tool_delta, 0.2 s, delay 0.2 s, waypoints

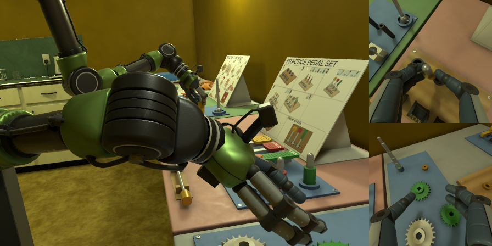R 131 211 321, 75 65 -16, -21 0 -98, 59, tips 0 -39 145, 12 37 146, -12 37 146. L 50 217 1150, 38 86 35, 59 7 -81, 14, tips 0 15 143, 12 -14 145, -12 -17 146. Base. Camera 325, -2 25 97, 100 8 0

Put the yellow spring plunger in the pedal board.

R500500500500500500499t500500499i500501500m500501500 L514459523502500499486t500480490i500517493m500522490 B500501500
